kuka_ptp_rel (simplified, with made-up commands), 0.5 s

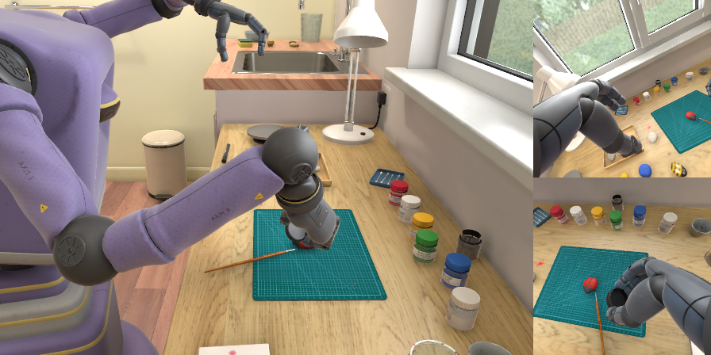R joints 44 41 2 86 60 -102 46, 560 -403 101, -20 67 -71, 77 -34 -53, 31, tips 17 15 105, 26 62 107, 7 62 107. L joints 118 18 -80 104 66 -75 86, 532 -51 331, 10 -32 -94, -97 17 -17, 63, tips 17 -2 105, 26 -80 107, 7 -80 107. Torso joints 227. Camera 364 -975 471, 21 88 -42, 97 -23 1

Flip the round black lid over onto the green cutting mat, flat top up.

R: PTP_REL {A1 1.90, A2 0.17, A3 -4.74, A4 -1.82, A5 18.33, A6 2.71, A7 14.58}
R: GRIP(16.6)
R: SET_thumb({thumb_x 0.0, thumb_y 1.1, thumb_z 0.0})
R: SET_index({index_x 0.0, index_y -1.0, index_z -0.2})
L: PTP_REL {A1 -6.64, A2 2.84, A3 -0.33, A4 3.74, A5 -9.41, A6 10.56, A7 1.99}
L: GRIP(63.6)
